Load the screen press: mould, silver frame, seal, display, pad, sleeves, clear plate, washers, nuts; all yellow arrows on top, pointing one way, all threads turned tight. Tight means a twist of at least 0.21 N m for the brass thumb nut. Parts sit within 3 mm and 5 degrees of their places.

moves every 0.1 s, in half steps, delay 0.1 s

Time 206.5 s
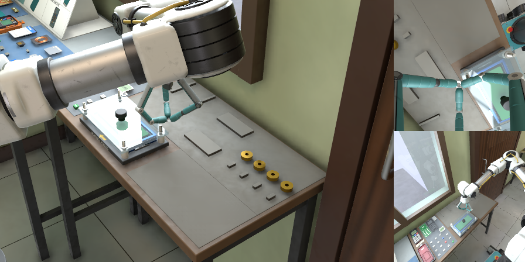C536 R482680509501600501408501540009t500489667i509505667m491505668e502578424

R482506493
hold
hold
R497500500
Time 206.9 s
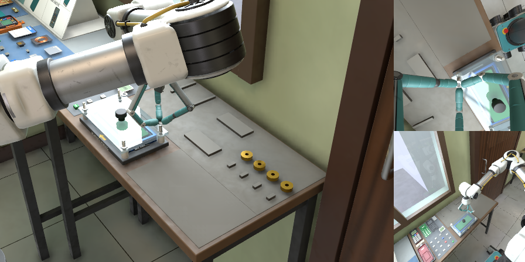C536 R480681508500600500408500540009t500489667i509505667m491505668e502579424

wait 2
R497502500
R497506500
R497508500
R497508500
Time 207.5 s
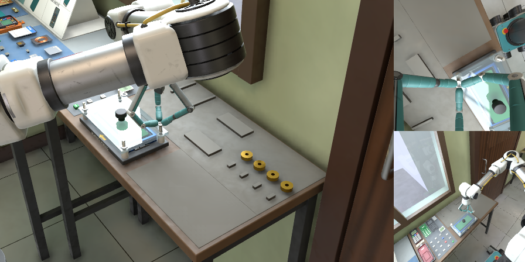C536 R480682508500600500408500540009t500489667i509505667m491505668e502579424

R497508500
R497508500
hold
hold
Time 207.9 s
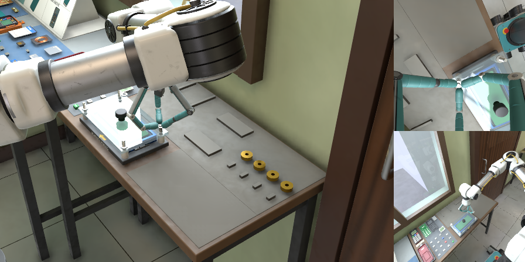C536 R480683508500600500408500540009t500489667i509505667m491505668e503580424

R496500501
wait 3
R499506501
R499514501
R497516500
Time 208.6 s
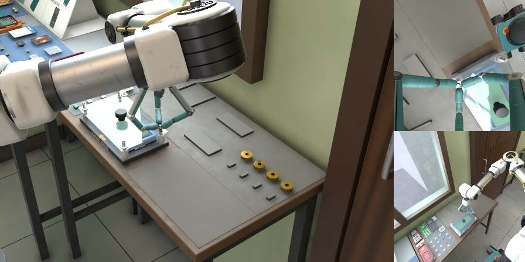C536 R480684508500600500408500540009t500488667i509505667m491505668e503581424

R497514500t500503498i497498498m504499498
R497508500t500501499i499499499m502499499
Rt500499500i501500500m499500500
R497500500499500499500t500498500i501501500m498501500
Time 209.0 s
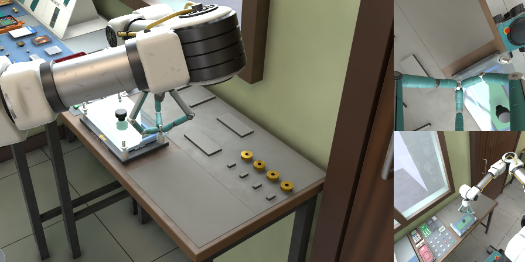C536 R480687508500600500408500540009t500488667i509505667m491505668e503582425

Rt500498500i502502500
Rt500496500i504503500m496503500
R499498501t500496500i505503500m496503500
hold
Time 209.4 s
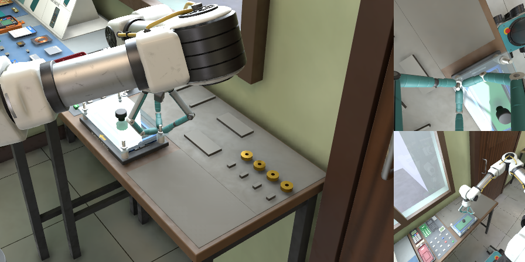C536 R480687508500600500408500540016t500485667i512507667m488507668e503582425

hold
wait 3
R497488500
R496476501
R494458506500502500500e496476493
